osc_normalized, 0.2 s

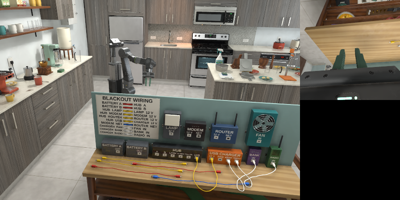R 443 -104 254, 28 -41 -87, 82 57 0, 25. Base. Camera 1804 -1627 983, -60 69 -40, 75 66 2

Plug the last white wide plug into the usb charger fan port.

[0.001, 0.003, 0.000, 0.000, 0.000, 0.000, 0.55, 0.208, 0.265, -0.150]
